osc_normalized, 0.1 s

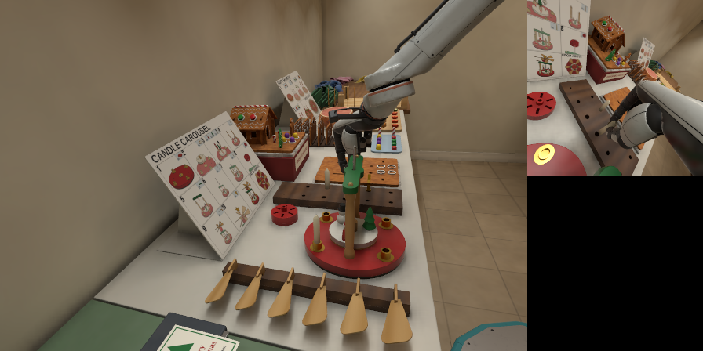R 559 -304 122, 1 -8 -100, 16 -98 9, 0, tips 21 50 177, 23 81 178, 9 62 94, -14 58 84, -30 58 75. Base. Camera 767 499 485, 3 -91 -41, -100 1 -10

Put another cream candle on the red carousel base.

[-0.019, 0.037, 0.067, 0.000, 0.000, 0.000, 1.00, 0.000, 0.000, 0.000, 0.000, 0.000, 0.000, 0.000, 0.000, 0.000, 0.000, 0.000, 0.000, 0.000, 0.000, 0.000, 0.000, 0.000, 0.000]
